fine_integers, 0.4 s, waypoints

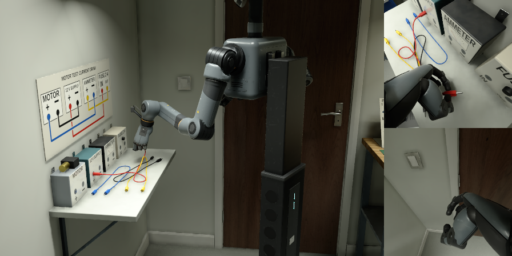R 471 -297 1113, 55 33 -76, 37 -92 -14, 11, tips 18 27 108, 26 65 109, 6 44 75, -13 40 67. L 552 232 989, 46 -43 -78, 25 -77 58, 1, tips 16 -32 108, 25 -54 110, 6 -45 64, -14 -43 56. Base. Camera -852 1542 1611, 61 -75 -27, -78 -63 -1
47131,-29724,111271,-26953,-4467,-9299,1109,1750,2718,10788,2563,6536,10903,560,4417,7492,-1311,4030,6679,55155,23194,98922,24792,5206,5085,69,1618,-3243,10787,2458,-5437,10952,560,-4488,6358,-1361,-4330,5599,0,0,0

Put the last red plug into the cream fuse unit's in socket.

47134,-29731,111263,-26950,-4464,-9302,1122,1740,2709,10788,2549,6562,10935,560,4419,7503,-1312,4030,6731,56380,21341,98713,21978,8965,4600,0,1917,-4043,10487,2360,-4603,10431,560,-4445,6384,-1350,-4335,5590,-2,0,-4
